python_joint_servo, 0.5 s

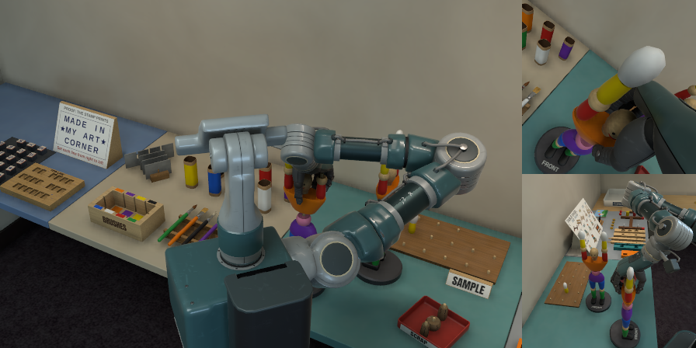R joints -43 109 60 139 75 -99 107, 403 -264 291, 2 4 -100, 70 -71 -1, 39, tips 15 18 124, 21 73 125, 4 73 126, -12 71 122, -28 69 109. Torso joints 637. Base. Camera -730 219 1187, 78 -26 -57, -32 -95 -1
arm.servo_j([-0.744, 1.896, 1.040, 2.419, 1.309, -1.727, 1.862])
arm.gripper.move(0.039)
arm.move_thumb(0.015, 0.018, 0.124)
arm.move_index(0.021, 0.073, 0.125)
arm.move_middle(0.004, 0.073, 0.126)
arm.move_ring(-0.012, 0.071, 0.122)
arm.move_little(-0.028, 0.069, 0.109)
torso.move(0.637)
base.move(0.000, 0.000, 0.000)

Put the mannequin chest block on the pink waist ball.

arm.servo_j([-0.754, 1.896, 1.028, 2.426, 1.292, -1.715, 1.874])
arm.gripper.move(0.024)
arm.move_thumb(0.015, 0.035, 0.121)
arm.move_index(0.021, 0.064, 0.124)
arm.move_middle(0.004, 0.067, 0.124)
arm.move_ring(-0.012, 0.068, 0.121)
arm.move_little(-0.028, 0.068, 0.109)
